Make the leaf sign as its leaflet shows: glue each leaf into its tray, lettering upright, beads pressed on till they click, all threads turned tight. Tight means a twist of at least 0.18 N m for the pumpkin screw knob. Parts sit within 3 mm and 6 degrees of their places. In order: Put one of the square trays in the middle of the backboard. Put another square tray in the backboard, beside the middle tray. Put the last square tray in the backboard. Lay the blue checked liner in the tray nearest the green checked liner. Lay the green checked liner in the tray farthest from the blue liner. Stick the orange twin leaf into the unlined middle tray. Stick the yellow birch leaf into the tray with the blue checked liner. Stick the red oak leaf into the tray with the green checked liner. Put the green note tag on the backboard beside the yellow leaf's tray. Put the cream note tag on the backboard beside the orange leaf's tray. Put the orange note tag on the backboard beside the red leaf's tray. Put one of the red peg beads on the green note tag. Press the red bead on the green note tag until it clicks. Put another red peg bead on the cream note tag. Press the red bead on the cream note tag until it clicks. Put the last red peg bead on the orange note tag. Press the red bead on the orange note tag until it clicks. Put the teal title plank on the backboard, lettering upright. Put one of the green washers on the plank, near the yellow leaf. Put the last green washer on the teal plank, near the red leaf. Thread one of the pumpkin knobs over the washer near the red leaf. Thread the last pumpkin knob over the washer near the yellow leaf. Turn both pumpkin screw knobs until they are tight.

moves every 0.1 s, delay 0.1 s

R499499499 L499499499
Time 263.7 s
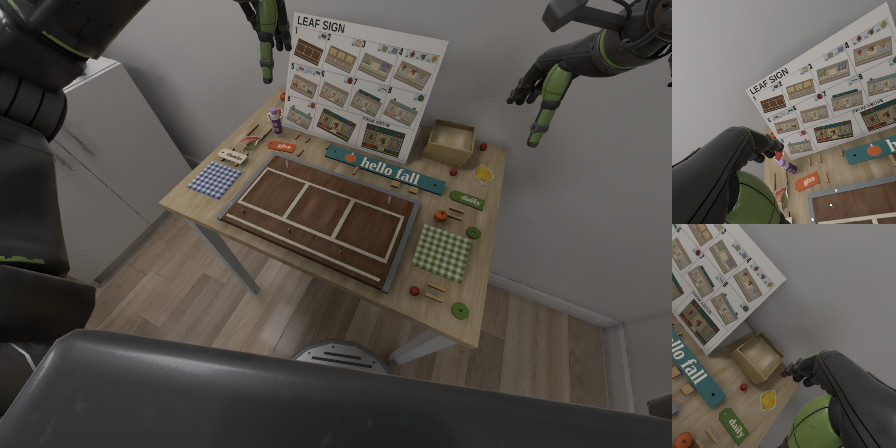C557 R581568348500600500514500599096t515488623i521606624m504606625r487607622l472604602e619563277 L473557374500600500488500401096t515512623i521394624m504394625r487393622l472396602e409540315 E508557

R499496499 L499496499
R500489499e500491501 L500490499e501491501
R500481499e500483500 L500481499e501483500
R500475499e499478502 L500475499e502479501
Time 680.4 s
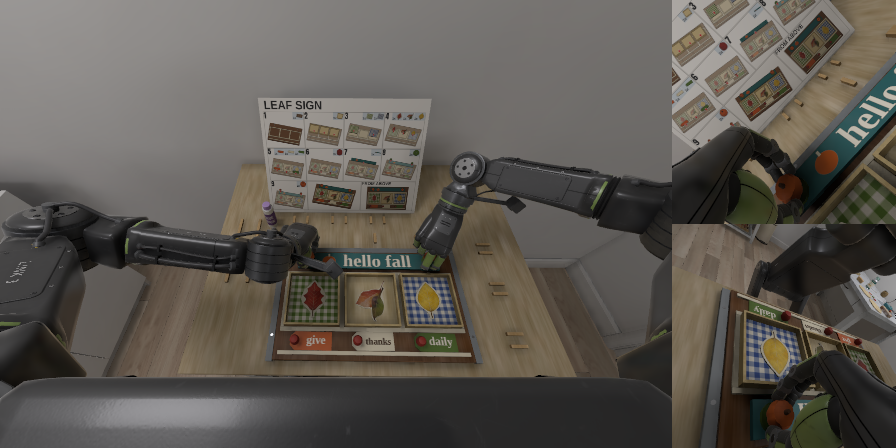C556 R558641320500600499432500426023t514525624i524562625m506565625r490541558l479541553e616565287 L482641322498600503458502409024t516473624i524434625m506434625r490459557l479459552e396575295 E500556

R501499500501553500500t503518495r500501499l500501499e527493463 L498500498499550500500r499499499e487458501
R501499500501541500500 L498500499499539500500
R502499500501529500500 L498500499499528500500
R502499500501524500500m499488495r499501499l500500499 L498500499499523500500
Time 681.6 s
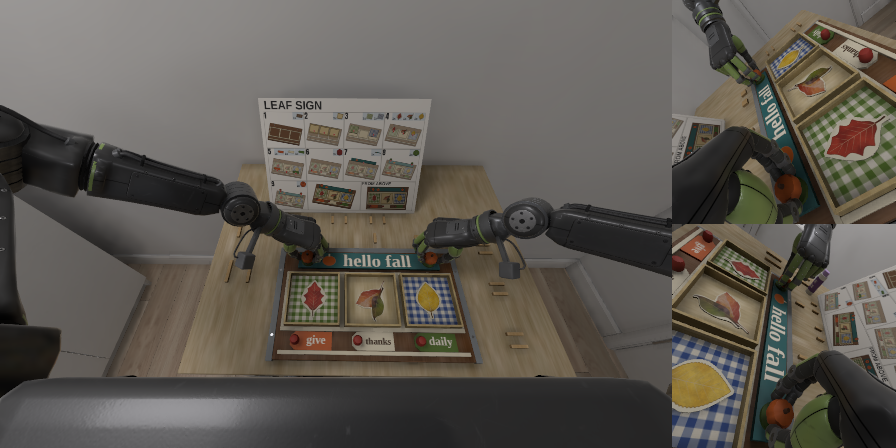C556 R558641321499600499407499538023t515526624i525563626m506565625r490542556l478542551e629561266 L482641322499600503400499500024t515472624i524434625m506433625r490458556l478458551e401549303 E500556

R502499499500511499500 L498500500500511500500
R501499499501511499500 L498500500500511501500e497520497
R501500498501512499500 L499500500500512501500
R501500498500517498500e502504492 L498500500500517501500e501518500
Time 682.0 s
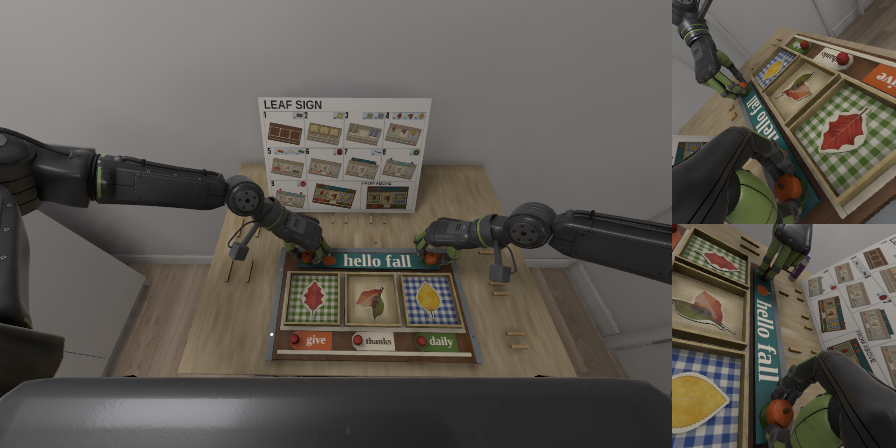C556 R558641321499600500415499553023t515526624i525563626m506565625r490542556l478542551e629560264 L482641322499600502401499517024t515472624i524434625m506433625r490458556l478458551e399557302 E500556

R501500498499523498500 L498500500500523501500
R501500498500527499500 L499500500500526501500
R501500498500529499500 L499500500500528501500
R501500498500533498500 L499500500500532501500
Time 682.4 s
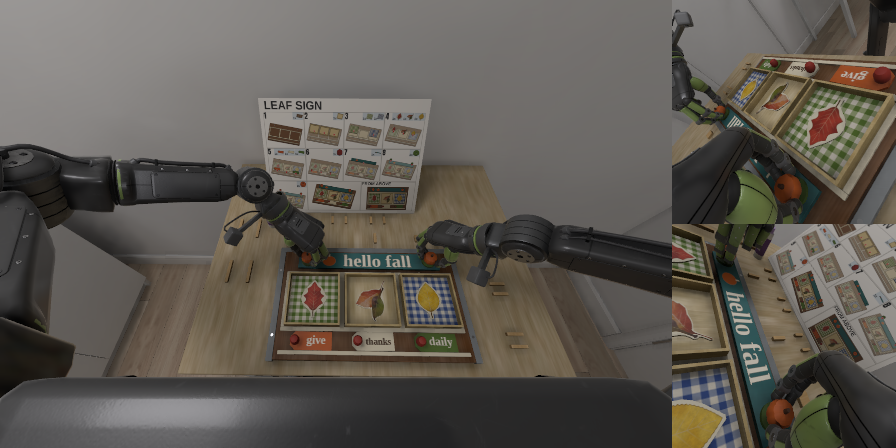C556 R558641321499600499439500580023t515526624i525563626m506565625r490542556l478542551e630564261 L482641322499600503413498550024t515472624i524434625m506433625r490458556l478458551e404563304 E500556

R500500498500537498500 L499500500500535501500e528504515
R500500499500541499500 L499501500500538501500
R500499499500547499500 L499501499500544501500e539501517
R499499499500551499500 L499501499500549502500
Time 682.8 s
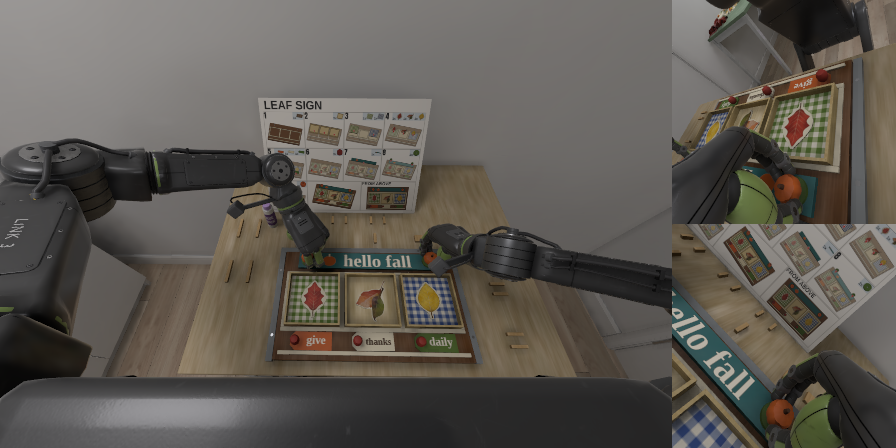C556 R558641321499600499494501600023t515526624i525563626m506565625r490542556l478542551e626572267 L482641322500600503452498588024t515473624i524435625m506433625r490458556l478458551e417564311 E500556

R499500499499553499500 L499501499500551502500
R498499498499545498500e469529533 L499501499500543502500e536498510
R498499498500525498500 L499501499500524501500
L499501498500507501500
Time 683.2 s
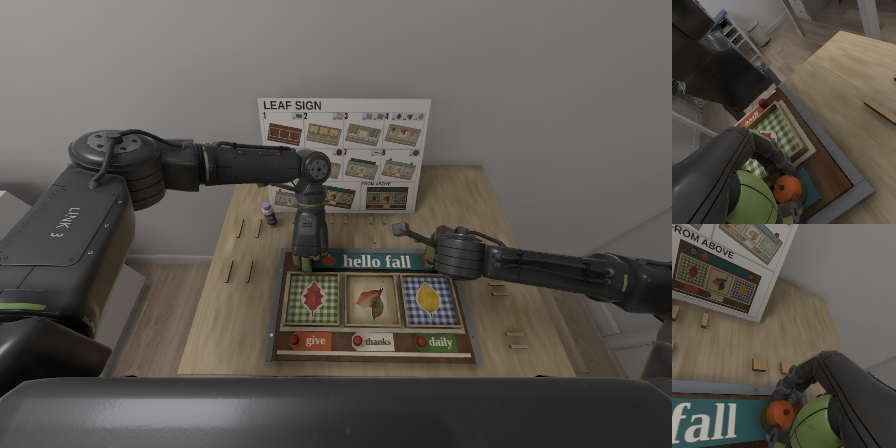C556 R558641321499600500559501581023t514525624i524562626m506565625r490542556l478542551e615584278 L482641322500600502517498599024t515473624i524435625m506434624r490458556l478458551e429563314 E500556

hold
Rt504518495m499490496r500501500
Rt502511498i498493498m500494498 Lt500488497i499506499m500505499
Rt500502500i500499500m500499500r500499500 Lt500498500i500501500m500501500
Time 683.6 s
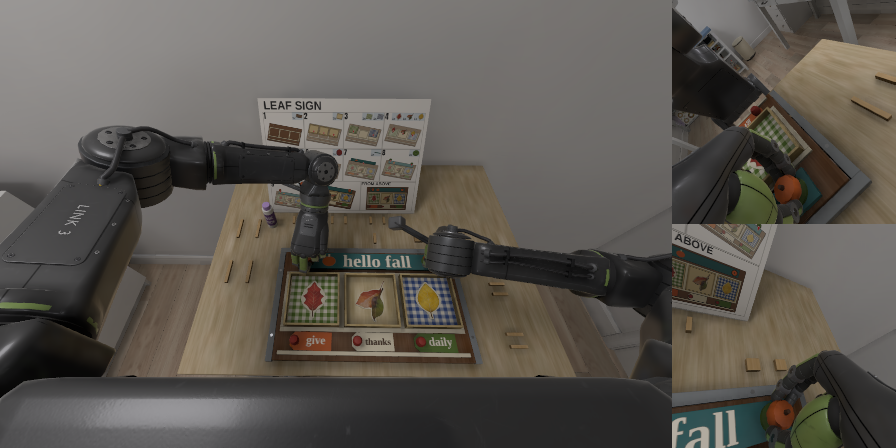C556 R558641321499600500561500579023t514525624i524562626m506565625r490543556l478542551e615584278 L482641322499600502519498598024t515473624i524436625m506434624r490458556l478458551e430563315 E500556

Rt500498500i500502500m500502500r500499500 Lt500502500i500498500m500498500
Rt500497500i500504500m500504500 Lt500503500i500496500m500496500
Rt500492500i500511500m500507500r500500501l500499501 Lt500506500i500491500m500493500r500501501l500501501
Rt500495500i500512499m500508500r500499502l501497503 L500499499t500506500r501503503l500500503
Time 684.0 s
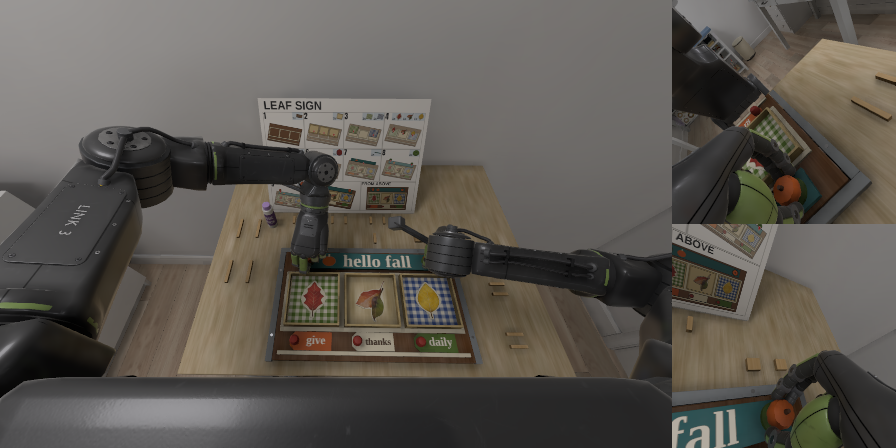C556 R558642321499600500561500579033t514521624i524568626m506570625r490542556l478541551e615584278 L482642322499600502519498598033t515478624i524431625m506430625r490458556l478458551e430563315 E500556

Rt501498500i499507499m500505500r500499506l500499504 Lt500504500r500501506l500501504
Rl501499503 Lt500501500r500500505l501503504
R499499499500492500500i500499500l501500505 L499499499500492500500r500501503l501502504
R500499499500471500500r500500502 L499499499500472499500m501499501r500500502l501501504
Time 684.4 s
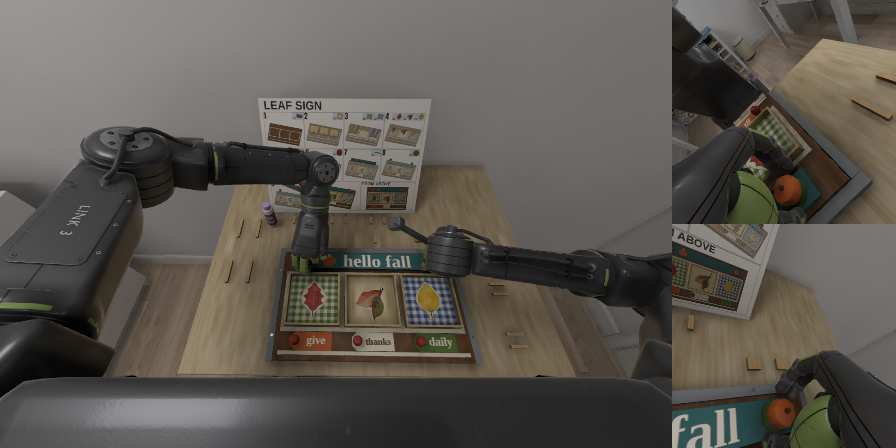C556 R558642321499600500559500580041t515519624i524575625m506575625r490541562l478539555e616583277 L482642322499600502517498598041t515481624i524426625m506426625r490460562l478461556e429564315 E500556

R500498499500453500500r500500502l500500504 L498499499501456499500r500500502e464502490
R500498498500447500500r500500502l500500502 L498498499501450499500r500500502
R500498497501448501500r500500502 L499498499500451498500r500500502e460499485
R500498498501453501500e515471478 L499499499500456498500
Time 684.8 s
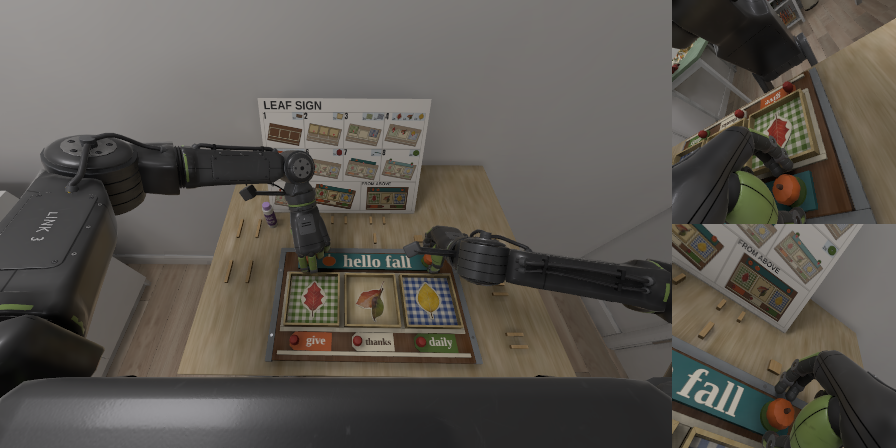C556 R558642321500600499487501599041t515519624i524574625m506575625r490541565l479539559e627570264 L482642322499600502447497585041t515481624i524426625m507425626r490460565l479461559e413564309 E500556

R500498499501458501500r500499501 L499499499500460499500
R500498500500464501500 L499499500500466499500
R501498500500469501500r500500501 L499499499501471498500
R500498500501473501500 L499499499501474498500e483493490
